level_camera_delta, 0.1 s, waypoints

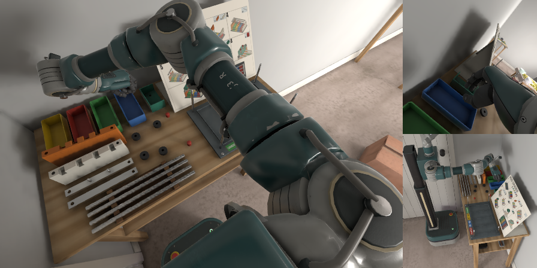R -263 459 454, 5 97 23, 71 -20 68, 13, tips 15 33 125, 24 61 126, 6 61 126, -10 40 66, -21 39 59. Base. Head -32 59. Camera 564, 0 86 52, 100 0 0

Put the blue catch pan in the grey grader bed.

R503513511501509499500t500500500i500500500m500500500r499500501l500500500 B500500500
